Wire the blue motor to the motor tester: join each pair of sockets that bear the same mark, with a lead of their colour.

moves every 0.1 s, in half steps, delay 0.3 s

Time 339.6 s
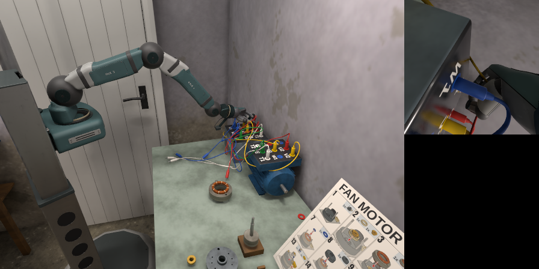C529 R566631511584543467539495592000t514538605i519557607m507545563e455542482

hold
R500530497
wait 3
R504504501500500500500
hold
hold
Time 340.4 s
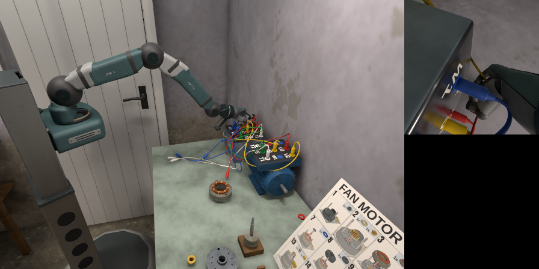C529 R566631511584543467539495592000t513538605i519558607m507545563e455542482

hold
R501502501
hold
hold
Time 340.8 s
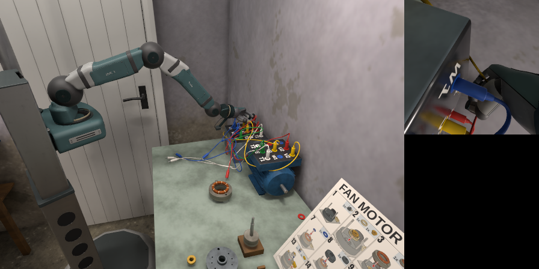C529 R566630511584543467539494592000t514537605i519557607m507545563e455542482

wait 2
R501510499t505519488i503483488m500500501
R500524497499500501500t504510494i501492494m500499505
R500532497497500503500t503498500i499503499m499499509
R500530497t504493503i499507501m499501507
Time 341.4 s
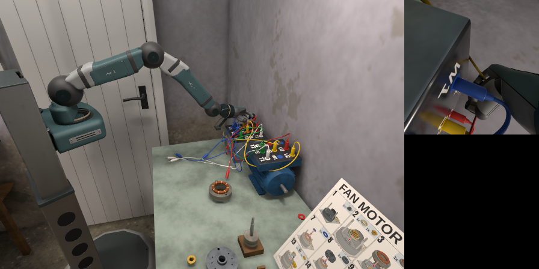C529 R566630511585542467539494592000t514537605i519557607m507545563e455542482

Rt504493503i499507501m500500503
Rt502494502m500500502
Rt503496500i500501500m500500502
R503504497m500500502
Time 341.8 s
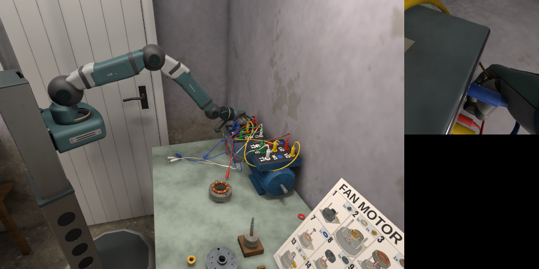C529 R566634511584543467538496592008t517531607i518564608m506544571e456544482

R503494497503502506500m500500502
R503478497509504511500
R504464496511506514500t501500500m500499502
R504458496513508516500t500501500
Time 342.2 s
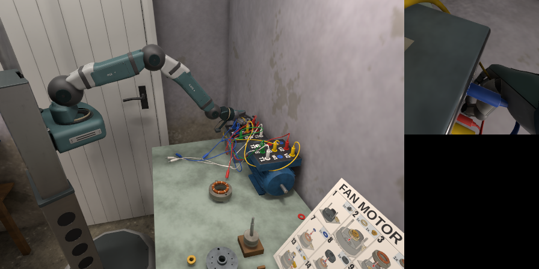C529 R566633511583546467539496592011t519528607i518564608m506544573e456543482

R503462497511506514500t499501500
R501472499509506511500t499502500
R499484499506504508500m500501499
R500492500t499502500
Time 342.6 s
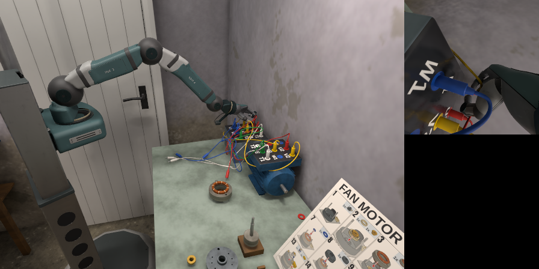C529 R566626510576556467544492589010t519528607i518564608m506543575e454536481

R500498500
Rt498501499
hold
R501500499t499504500i500495500
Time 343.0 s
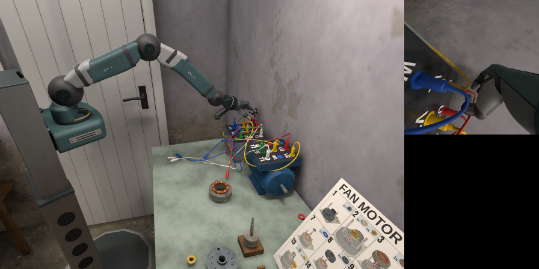C529 R566624510574559467546492588009t518530606i518564608m506544574e453534481

Rt500504500
R503500497i501495500
R504500499i501495500
Rt500502500i500495500
Rt500498500i500495500
Rt500497500i500495500
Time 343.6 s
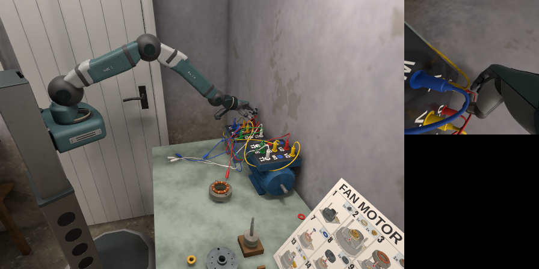C529 R567624510574559467546492588002t517534606i519558608m506544574e453535481

Ri501495499
Ri501495499
Ri501495499
Rt500503499i500498499
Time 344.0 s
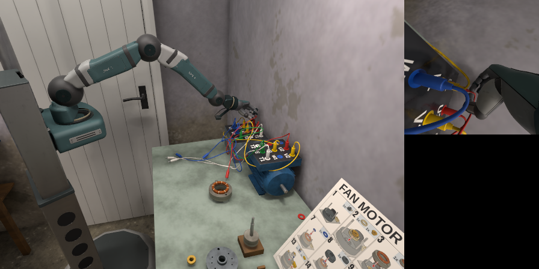C529 R567624510574559467546492588001t518532606i519552608m506544574e453535481

Rt501508497i501495496m500500497
Rt501508497i501495496
Ri501494497m500500497
Rt501509496i502492495m500500497
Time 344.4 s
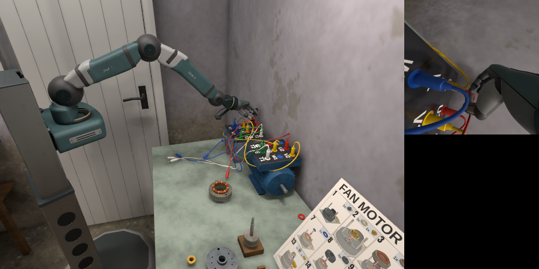C529 R567624510574559467546492588000t518534606i520549607m506544573e453535481

R497502500t501512495i502489493m500500497
R496506501m500500497
R499514501m500500497
R500522500t501511495i502489493m500500497
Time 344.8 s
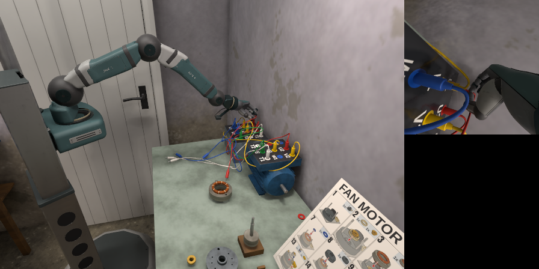C529 R567624510574559467546492588000t518536605i520549607m506544569e453535481

R501530499t501510495i502490493
R501536499t501511495
R503542497i502489493
R503542497t502511495m500500501
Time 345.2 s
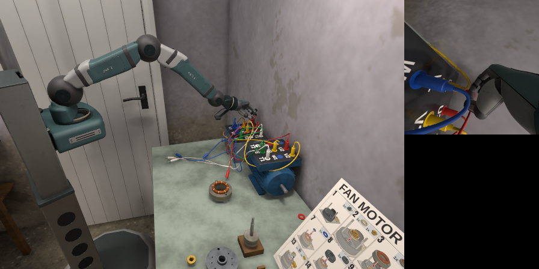C529 R566625510574558467546491588000t518538605i520548606m507544566e453536481

R500542494i502488493
R500540494t504511494i503487492
Rt504512494
Ri503487492
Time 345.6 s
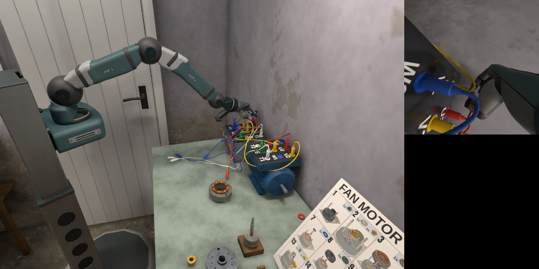C529 R567627510574558467546491588000t515539604i520549606m507544566e454538481

Rt505513494i503486492
hold
Rt505514493i503485491
R504504501500500500500
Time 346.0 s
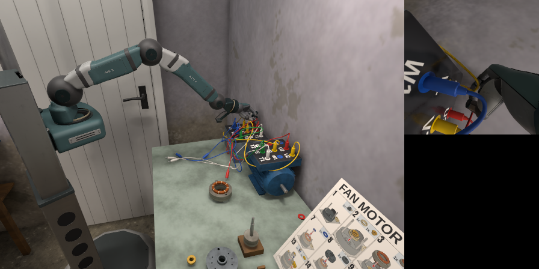C529 R568628510574558467546491588000t515539604i520549605m507544566e455539481

Ri503485490
Rt505515492i503485490m500500499
Rt505516491i503484489
Rt505517491i504484488
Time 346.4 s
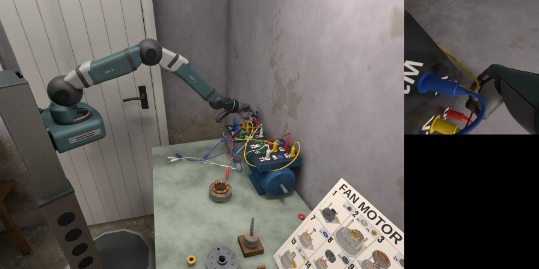C529 R568628510574559467546490588000t515539604i520548606m507544566e454538481

Rt505517490
R501502501t505518490i504483487
Rt505518489
Rt505519489m500501499
